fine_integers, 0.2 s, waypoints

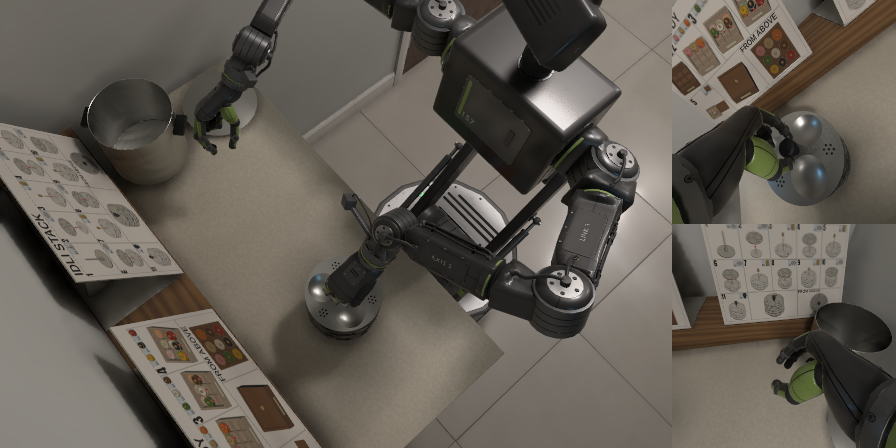R 506 -365 190, 24 49 -84, 88 -47 -2, 25, tips 15 27 124, 23 66 125, 6 67 125, -10 40 66, -21 39 59. L 506 40 161, -5 0 -100, -100 -1 5, 11, tips 13 -28 123, 25 -64 125, 7 -44 70, -10 -40 62, -21 -39 56. Base. Camera 762 267 1349, -26 -27 -93, -76 65 2
50646,-36505,19050,-23633,-14068,-6746,2478,1465,2679,12407,2340,6626,12544,589,6687,12473,-964,3982,6564,-2134,3909,5929,50587,3972,16094,22049,-21795,-543,1082,1262,-2813,12346,2510,-6407,12501,673,-4383,7005,-961,-4034,6217,-2074,-3947,5587,0,0,0

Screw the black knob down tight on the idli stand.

50714,-36597,18990,-23631,-14057,-6739,2484,1470,2677,12407,2341,6609,12545,588,6683,12476,-968,4000,6494,-2122,3910,5877,50633,3637,16282,8999,-29859,-422,0,2260,-5300,11487,1933,-4097,11556,674,-4388,6421,-958,-4080,5797,-2105,-4058,5203,23,47,-4
